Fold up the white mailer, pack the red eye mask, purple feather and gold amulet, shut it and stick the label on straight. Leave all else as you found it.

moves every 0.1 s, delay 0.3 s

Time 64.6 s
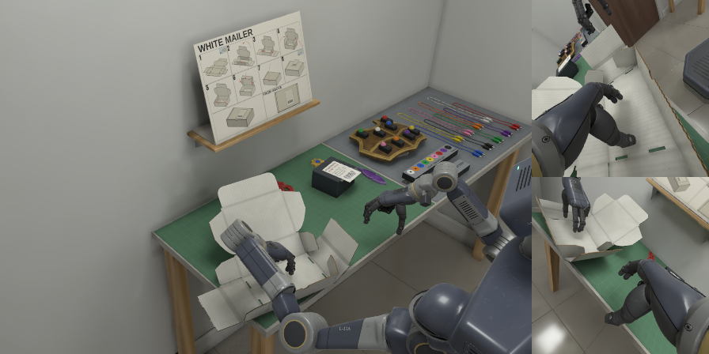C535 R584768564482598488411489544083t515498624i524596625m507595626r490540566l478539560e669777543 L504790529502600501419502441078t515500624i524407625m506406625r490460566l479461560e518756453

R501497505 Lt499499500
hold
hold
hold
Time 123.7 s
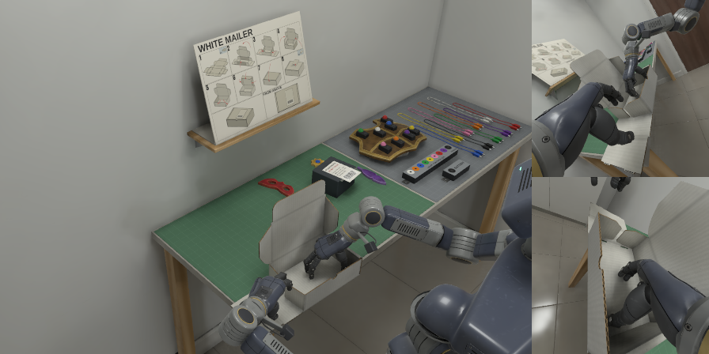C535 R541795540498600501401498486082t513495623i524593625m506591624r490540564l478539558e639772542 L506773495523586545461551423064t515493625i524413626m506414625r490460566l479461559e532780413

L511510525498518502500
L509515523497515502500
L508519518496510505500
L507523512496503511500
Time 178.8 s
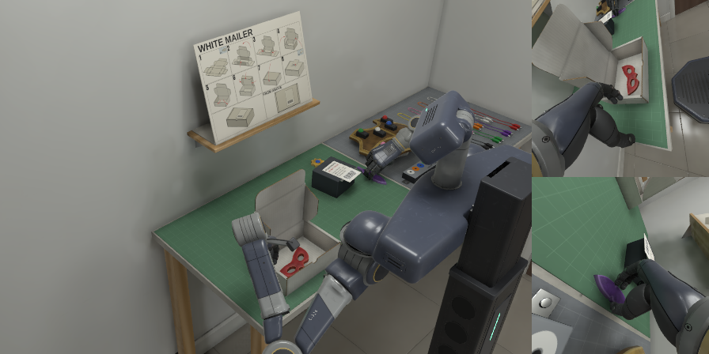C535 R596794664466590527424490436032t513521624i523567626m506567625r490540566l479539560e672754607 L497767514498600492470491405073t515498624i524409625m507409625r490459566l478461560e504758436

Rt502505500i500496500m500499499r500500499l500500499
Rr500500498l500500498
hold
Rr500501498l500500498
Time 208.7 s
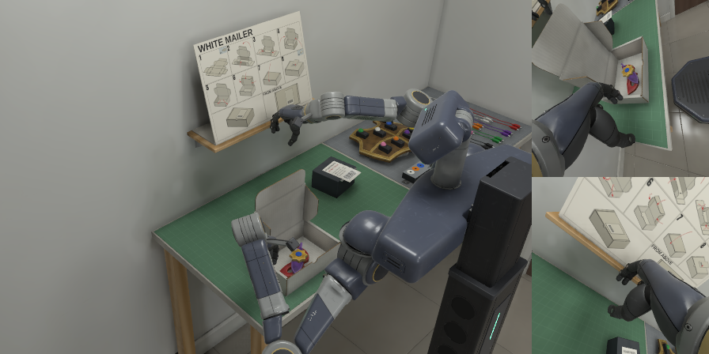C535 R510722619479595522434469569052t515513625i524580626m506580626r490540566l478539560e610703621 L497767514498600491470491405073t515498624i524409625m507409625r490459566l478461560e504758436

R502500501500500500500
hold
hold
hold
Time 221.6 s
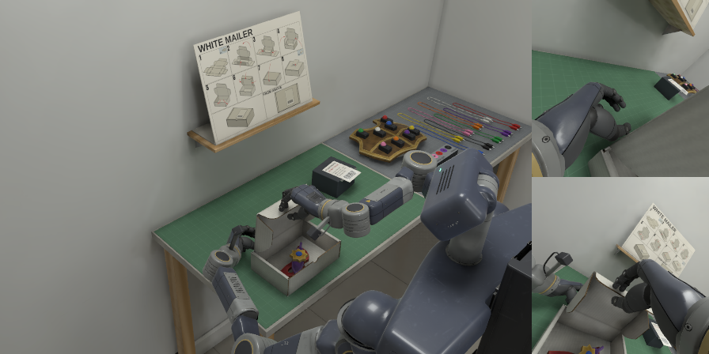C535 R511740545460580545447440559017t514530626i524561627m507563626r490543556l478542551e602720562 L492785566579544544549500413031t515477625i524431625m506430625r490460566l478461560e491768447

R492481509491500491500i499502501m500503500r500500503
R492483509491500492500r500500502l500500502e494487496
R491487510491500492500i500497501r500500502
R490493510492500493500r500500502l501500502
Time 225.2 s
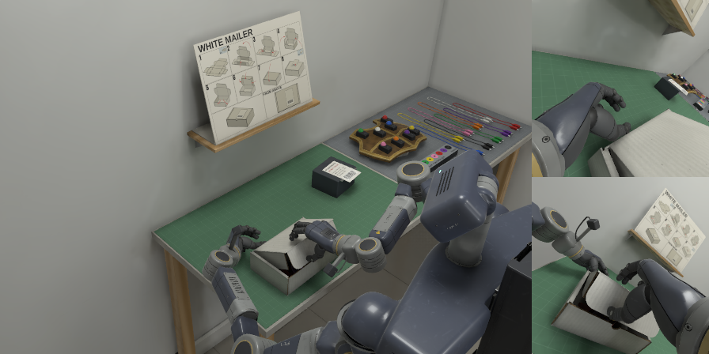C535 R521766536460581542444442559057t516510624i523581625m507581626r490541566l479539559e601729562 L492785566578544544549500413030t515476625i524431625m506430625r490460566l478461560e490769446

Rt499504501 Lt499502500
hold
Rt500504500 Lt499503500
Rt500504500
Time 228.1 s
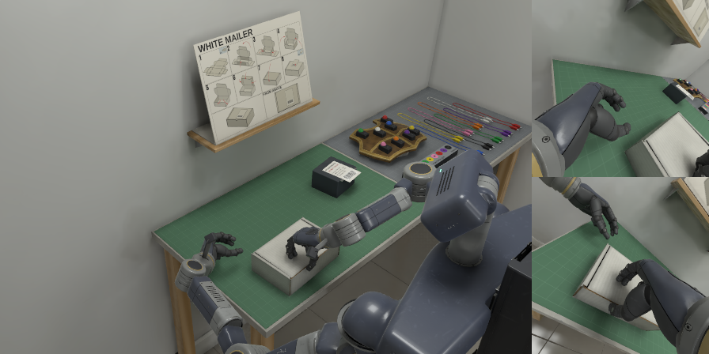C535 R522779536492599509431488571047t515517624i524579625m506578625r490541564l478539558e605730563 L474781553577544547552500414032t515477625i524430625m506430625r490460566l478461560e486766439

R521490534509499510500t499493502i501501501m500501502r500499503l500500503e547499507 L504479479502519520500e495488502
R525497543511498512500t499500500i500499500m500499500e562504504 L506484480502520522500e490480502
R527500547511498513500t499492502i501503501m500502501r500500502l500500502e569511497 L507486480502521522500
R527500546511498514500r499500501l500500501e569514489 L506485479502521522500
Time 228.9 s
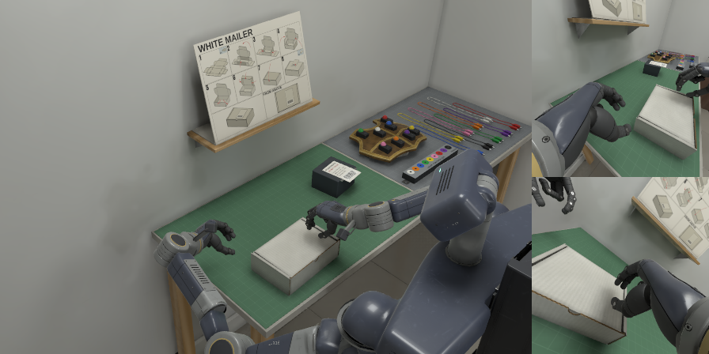C535 R536770560469591528434458563026t515527624i524568625m506568625r490540565l479540559e641730563 L472763536563575519507519402036t515479625i524428625m506428625r490460566l478461560e477751436

hold
R501499499
R504499504501500502500 L502498497500502502500
R512499519505499506500 L504494490501509509500
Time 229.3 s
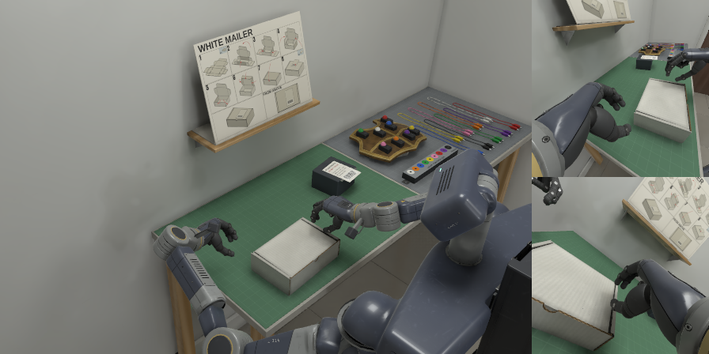C535 R538770565465588531436453560029t515526624i524569625m506569625r490540566l479539560e648732561 L472762534558580515498520402036t515479625i524428625m506428625r490460566l478461560e476749436

R520500533508499510500e542520478 L506490484502516516500
R525500542510499513500e546528469 L508487480502519520500
R526500546512498514500 L509487478502520522500
R526500547512498513500 L509487478502521522500
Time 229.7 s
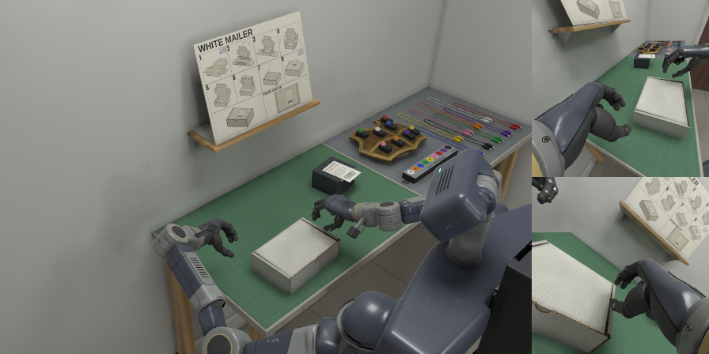C535 R540770569461586534437448558029t515526624i524569625m506569625r490540566l479539560e653734558 L473761532554583512491520402036t515479625i524428625m506428625r490460566l478461560e475748436

R526501547512498513500 L508487478501521522500
R525500547513498514500 L508488477501521522500
R523501540511498512500 L508490479502519519500e496487491
R514502521506499506500 L504494488501510510500
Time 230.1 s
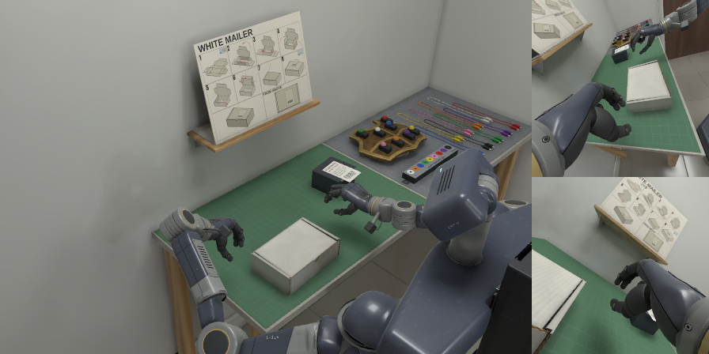C535 R551769589445570546448428547029t515525624i524569625m506569625r490540566l479539560e671750542 L475756522527596503456515411036t515479625i524428625m506428625r490460566l478461560e473742434

hold
R499499499
hold
B500498500
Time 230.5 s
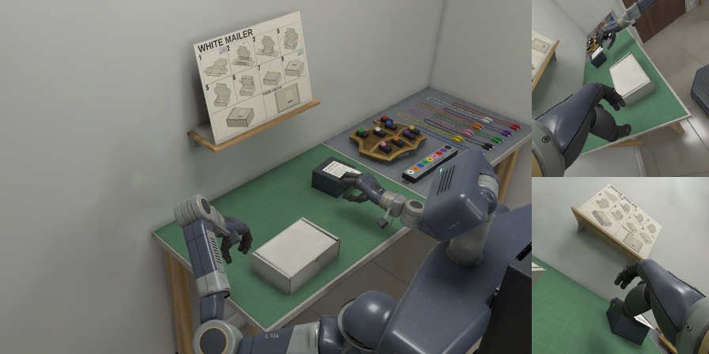C535 R560769606435553554459415534029t515525624i524569625m506569625r490540566l479539560e666775524 L477752514501600502433502425036t515479625i524428625m506428625r490460566l478461560e471736430

B500489500
B500474501
B500459501
B500449501
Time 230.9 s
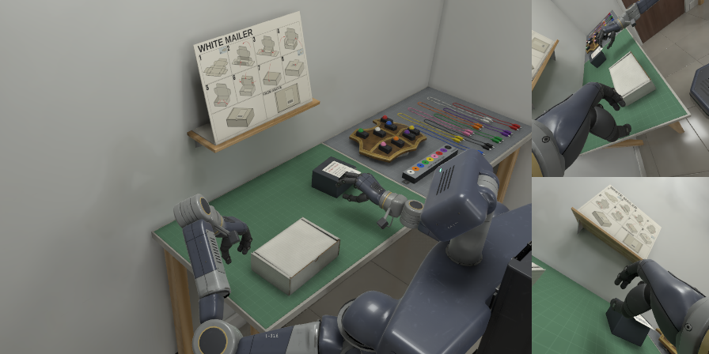C535 R560769606435553554459415534029t515525624i524569625m506569625r490540566l479539560e666776524 L476752515501600501433502425036t515479625i524428625m506428625r490460566l478461560e472736431

R504501502 B500446501
B501449501
B501457501
B500470501
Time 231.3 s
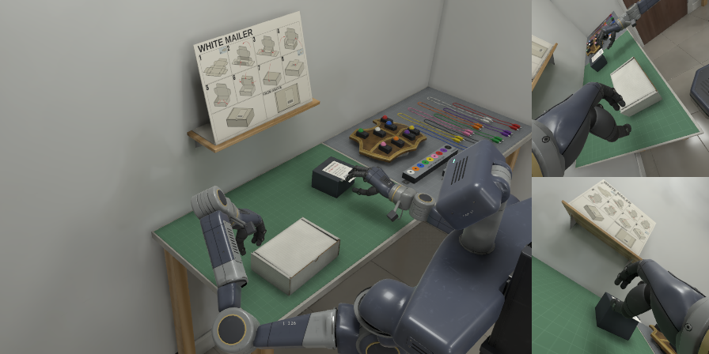C535 R571769617435553554459415534029t515525624i524569625m506569625r490540566l479539560e677776535 L488752525502600502434502425036t515479625i524428625m506428625r490460566l478461560e484736441

B500486501
hold
L498500496
hold
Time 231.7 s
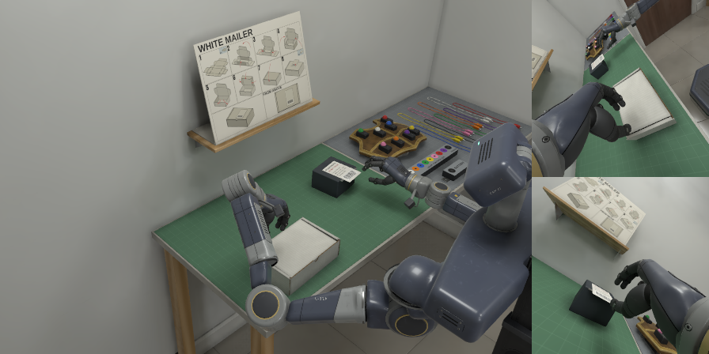C535 R586770631434553554459415534029t515525624i524569625m506569625r490540566l479539560e691776548 L503752539501600501434501425036t515479625i524428625m506428625r490460566l478461560e498736454

hold
L503499501500501501500
hold
L500499499500500500500
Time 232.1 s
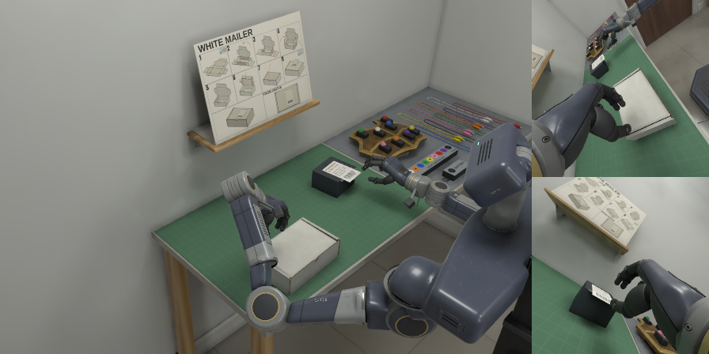C535 R585769630434553554459415533029t515525624i524569625m506569625r490540566l479539560e691776549 L502753538502600502434502425036t515479625i524428625m506428625r490460566l478461560e498736454

hold
hold
R493508504
R486517510
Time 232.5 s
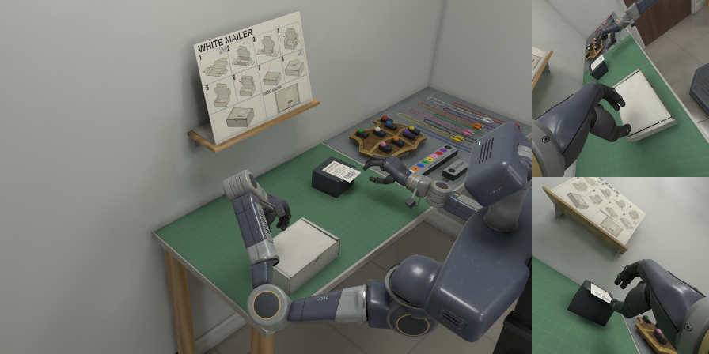C535 R586769630434553554459415534029t515525624i524569625m506569625r490540566l479539560e692776549 L503752538501600501434502425036t515479625i524428625m506428625r490460566l478461560e498736454

R483518511
R485515511
R487510509
R488505508
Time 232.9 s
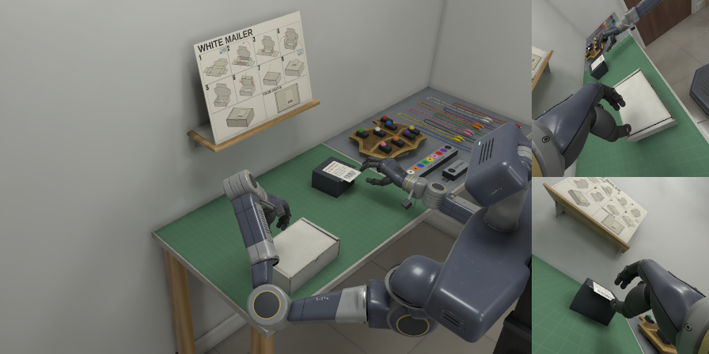C535 R582773633434553554459415534029t515525624i524569625m506569625r490540566l479539560e687779549 L503752538501600501434502425036t515479625i524428625m506428625r490460566l478461560e498736454

R489502508
R491501507
R495500504
hold
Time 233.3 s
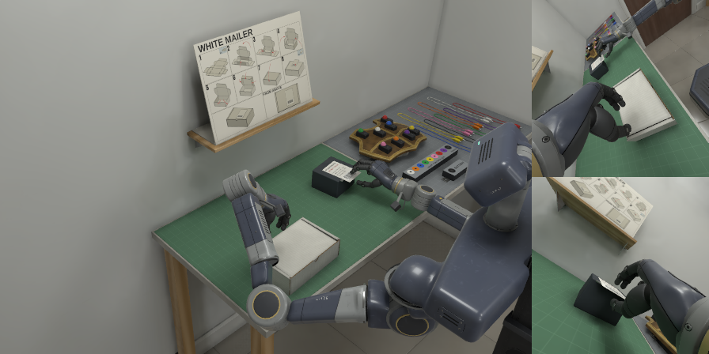C535 R576778638434553554459415534029t515525624i524569625m506569625r490540566l479539560e678783551 L503752538501600501434502425036t515479625i524428625m506428625r490460566l478461560e498736454

hold
hold
hold
R500499499
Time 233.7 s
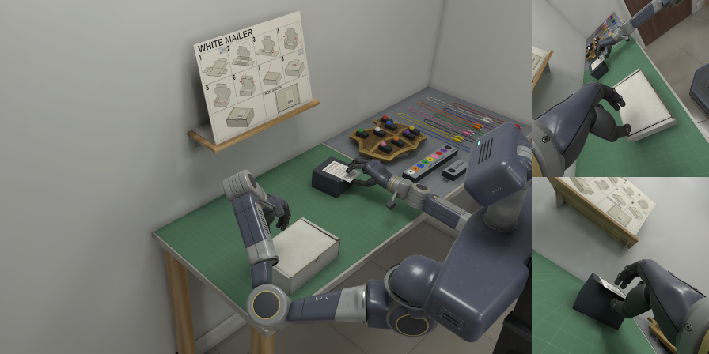C535 R573779640434553554459415534029t515525624i524569625m506569625r490540566l479539560e675783553 L503752538501600501434502425036t515479625i524428625m506428625r490460566l478461560e498736454

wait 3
Rt500504500i500495500m500496500
hold
Rt500504500i500494500m500495500
Rt500503500i500494500m500495500
Rt500503500i500494500m500495500
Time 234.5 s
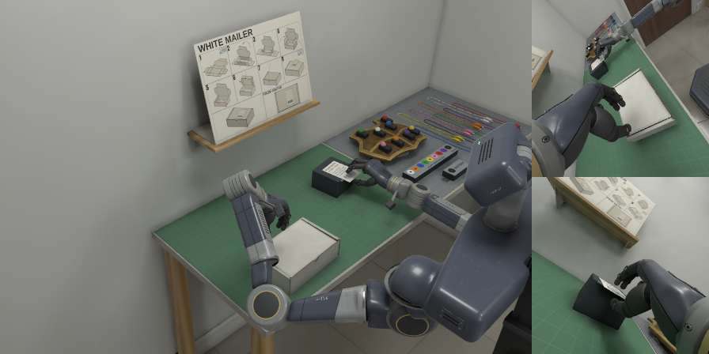C535 R573779640434553554459415534024t515527624i524566626m506567625r490540566l479539560e675783553 L503752538501600501434502425036t515479625i524428625m506428625r490460566l478461560e498736454

Rt500503500i499494500m500495500
Rt500503500i499494500m500495500
Rt500503500i500494500m500495500
Rt500504500i500494499m500495500
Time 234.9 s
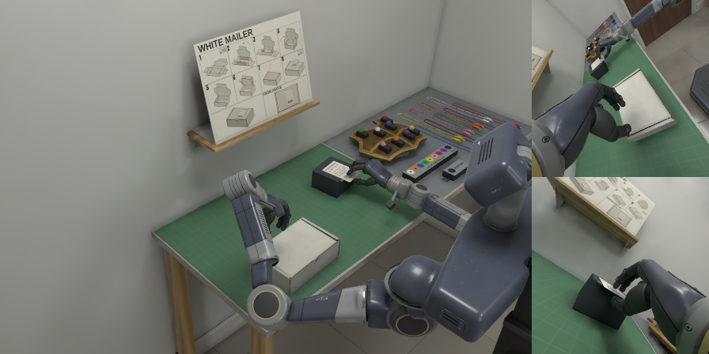C535 R573779640434553554459415534014t515531624i524559626m506561625r490540566l479539560e675783553 L503752538501600501434502425036t515479625i524428625m506428625r490460566l478461560e498736454

Rt499504500m500495500
R500499499t499504500i500499499m500495500
R500499499t500505500m500499500
Rt500506498i499496499m499497498
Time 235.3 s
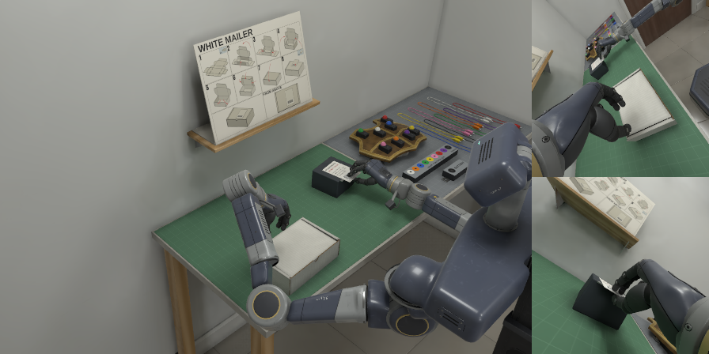C535 R573779640434553554459415534004t516535624i524553626m506554625r490540566l479539560e675783553 L503752538501600501434502425036t515479625i524428625m506428625r490460566l478461560e498736454

Rt502515494i498491497m499492495r500500498l500500498
Rt503522490i496487495m499487493r500500497l501500497
Rt503522490i496487494m499487492r500500497
Rt503521491r500500497l501501497
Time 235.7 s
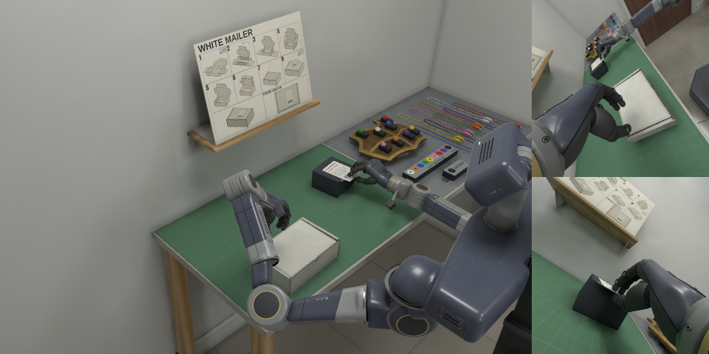C535 R573778640434553554459415533001t515537624i524553626m506553626r490540566l479539559e675783553 L503752538501600501434502425036t515479625i524428625m506428625r490460566l478461560e498736454

Ri497487494m497487493r500500497
Rt503519492r500500497l500500498
Rr500500497l500500498
Rl500500498
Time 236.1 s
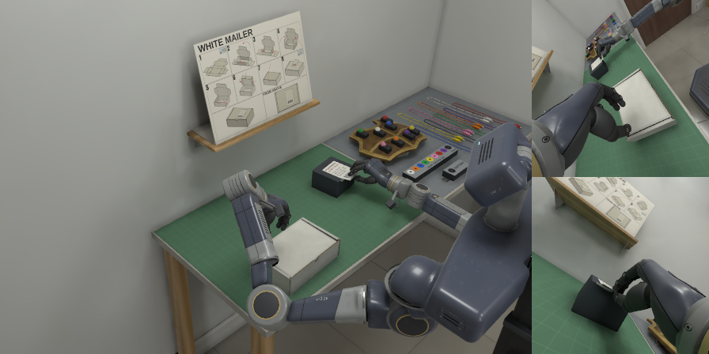C535 R573778640434552554460415533000t515540623i523551625m508553625r490540562l479540556e675783553 L503752538501600501434502425036t515479625i524428625m506428625r490460566l478461560e498736454

Rr500501497l500501498
hold
hold
Rr499501499l500501499
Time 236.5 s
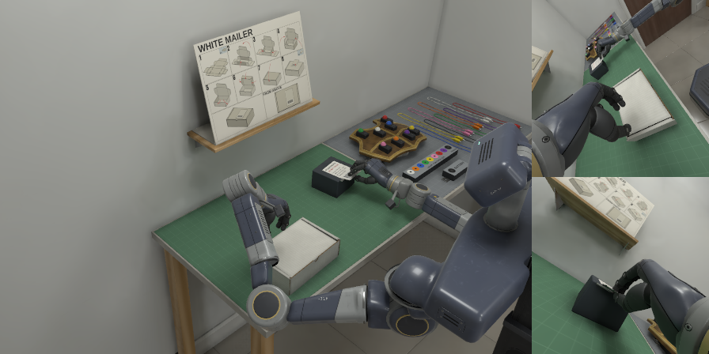C535 R573778640434552554460415533000t514540623i523551625m507552625r491540559l479540553e675783553 L503752538501600501434502425036t515479625i524428625m506428625r490460566l478461560e498736454

hold
R502500499
R503496497m498487493r500502499
R506491495
R510486492
R513482490
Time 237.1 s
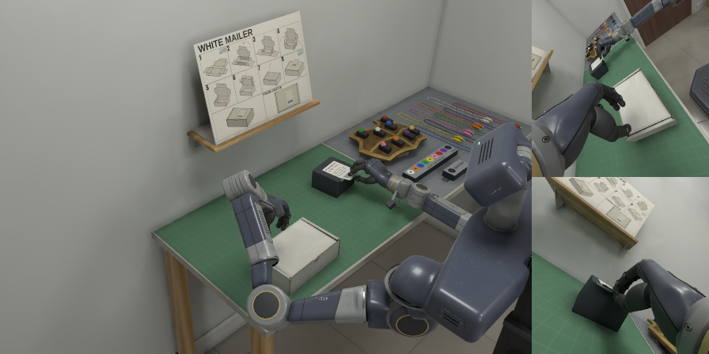C535 R573778640434552554459415533000t514540623i523551625m507552625r490541556l478542551e675783553 L503752538501600501434502425036t515479625i524428625m506428625r490460566l478461560e498736454

R512480490
R512478490
R513476490
R513469490
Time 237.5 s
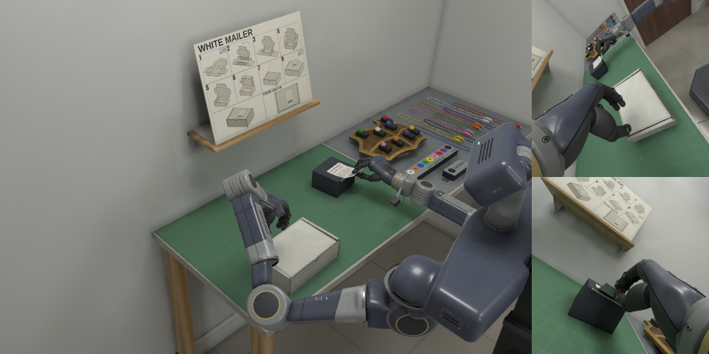C535 R577772637434553554459415533000t515540623i522551625m506550624r490543556l478542551e682779554 L503752538501600501434502425036t515479625i524428625m506428625r490460566l478461560e498736454

R512459490
R509465492
R504483495
hold
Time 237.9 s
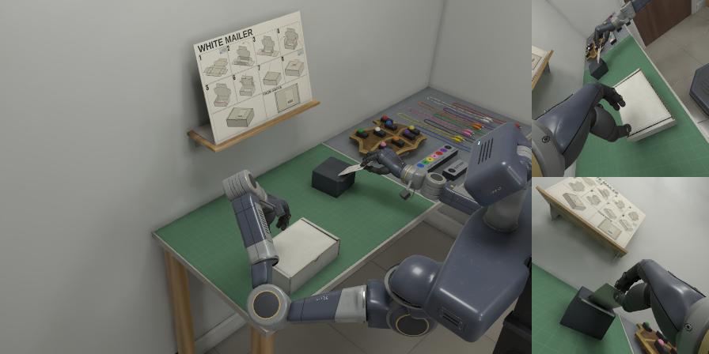C535 R582761633434553554459415534000t515540623i522551625m506550624r490543556l478542551e693768557 L503752538501600501434502425036t515479625i524428625m506428625r490460566l478461560e498736454

hold
hold
R488500480e497499504
R475500460500501500500e492500508
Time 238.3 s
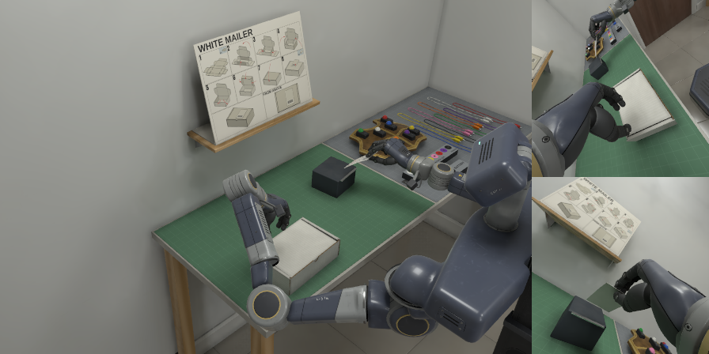C535 R584752631434553554459415534000t515540623i522551625m506550624r490543556l478542551e698758561 L503752538501600501434502425036t515479625i524428625m506428625r490460566l478461560e498736454

R469499452500502500500
R470500452
R470501453500501500500 L500500499
R471501453500501500500t502518492m499490494e468515512
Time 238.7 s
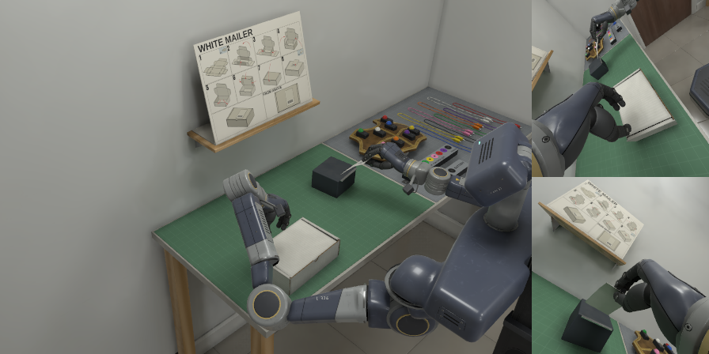C535 R578753623435553554459415534000t515540623i522551625m506550624r490543556l478542551e696758562 L503752538501600501434502425036t515479625i524428625m506428625r490460566l478461560e498736454

R471501453500501500500e463515513
R471501453500501500500e457518510
R470501453500501500500m503491495e451519506
R470500454500501500500e447518503
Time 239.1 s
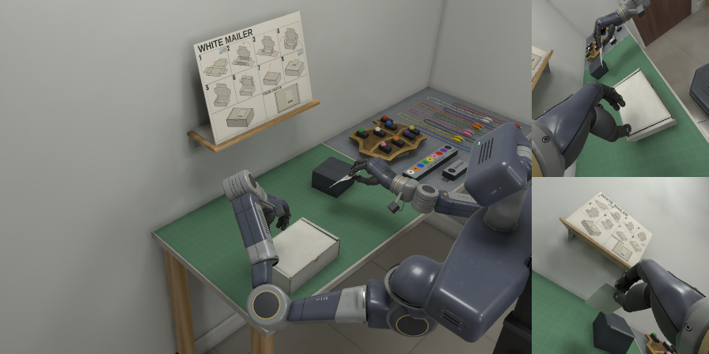C535 R565753602436553555460415535000t515540623i522551625m505550624r490543556l478542551e686764567 L503752538501600501434502425036t515479625i524428625m506428625r490460566l478461560e498736454

R471500454500501500500e444517499
R471501454501501500500t501518492m497490494e442515494
R471501453501501500500e441511490 L500499499
R471501453500501500500e441506487
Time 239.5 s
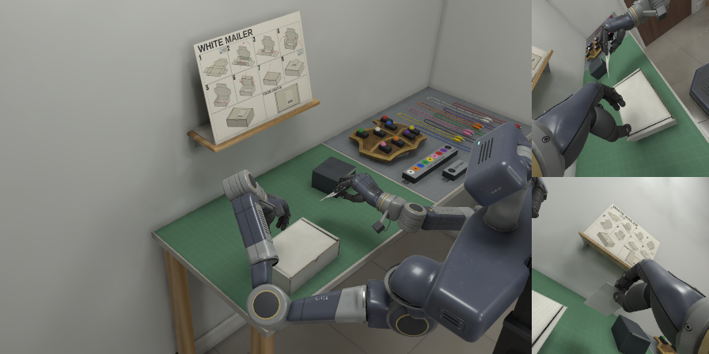C535 R551753582437553556461415536000t515540623i522551625m508550624r490543556l478542551e665772570 L502752538501600501434502425036t515479625i524428625m506428625r490460566l478461560e498736454

R471501453500501500500m503492496e442502484
R473501456500501501500e447498482
R484499472e468498488
R495499490e490499495
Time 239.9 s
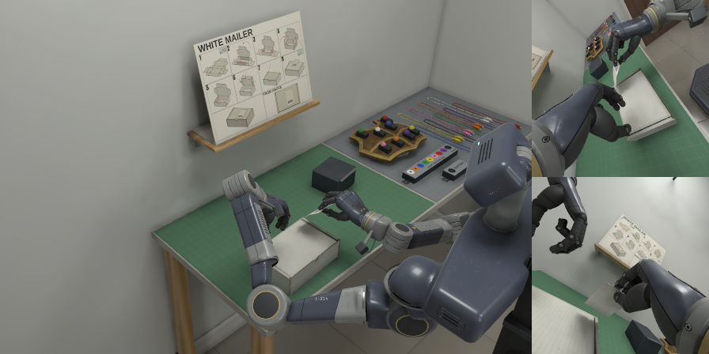C535 R537754562438553558461415536000t514540623i522551625m502549624r490543556l478542551e639777567 L502752538501600501434502425036t515479625i524428625m506428625r490460566l478461560e498736454

R501499499t501518492m501491494
hold
hold
L501500499
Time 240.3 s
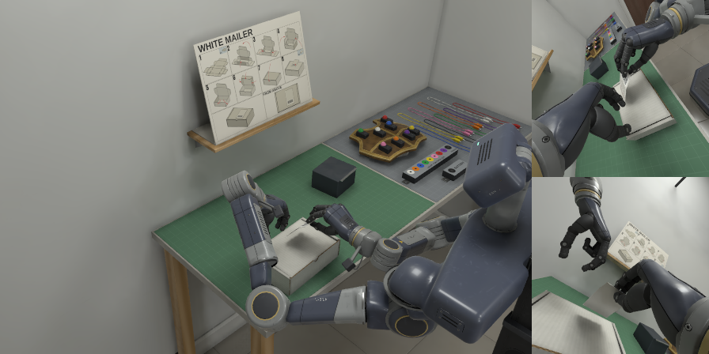C535 R529754550439553559462415537000t514540623i522550625m504550624r490543556l478542551e624777562 L502752538501600501434502425036t515479625i524428625m506428625r490460566l478461560e498736454

R497502503500500499500 L503501502
R490506509501501499500 L505504508
R488508511 L506507513
R491510508 L507507514
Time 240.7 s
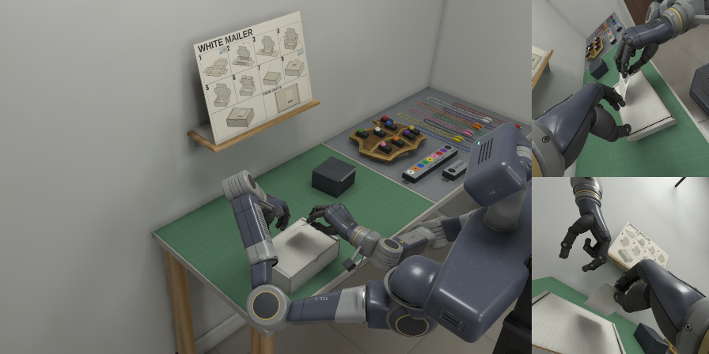C535 R529754550438553558462415537000t515540623i522550625m506550624r490543556l478542551e625777562 L502752538501600501434502425036t515479625i524428625m506428625r490460566l478461560e498736454

R497510504500501500500 L507507514
R501511500 L507507513500501500500
R504512496 L507507513
R507512494 L507507514
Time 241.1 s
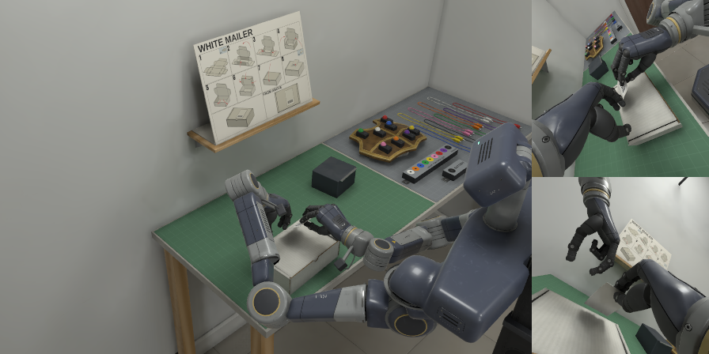C535 R525758554440553560461415536000t515540623i522550625m506550624r490543556l478542551e624777562 L504755543501600501434502425036t515479625i524428625m506428625r490460566l478461560e499737458

R509512494e506504499 L507507514
R509512493 L507507513
R508513493 L507507514
R507514494 L506507514
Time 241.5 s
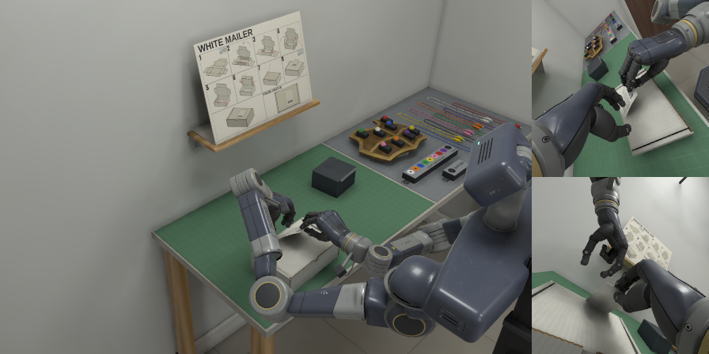C535 R526763553440553560462415537000t515540623i522550625m506550624r490543556l478542551e626779560 L507759549501600501433502426036t515479625i524428625m506428625r490460566l478461560e500738463

R506514495 L507507513e503498510
R506514495 L507507513
R505511496 L508510512
L510516511
